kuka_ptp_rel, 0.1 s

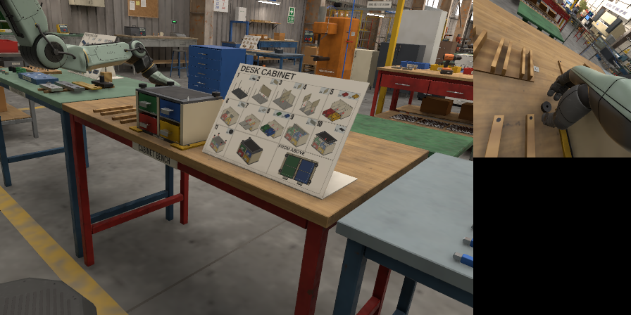R joints -32 17 77 -28 -65 46, 637 267 897, 5 -1 -100, 99 -14 5, 44, tips 19 24 149, 30 88 150, 8 88 150, -13 48 80. Torso joints 793. Base. Camera 241 -1134 1233, 43 84 -34, 90 -43 6

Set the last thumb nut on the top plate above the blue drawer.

PTP_REL {A1 -0.01, A2 0.06, A3 -0.96, A4 -0.23, A5 0.79, A6 0.49}
GRIP(44.2)
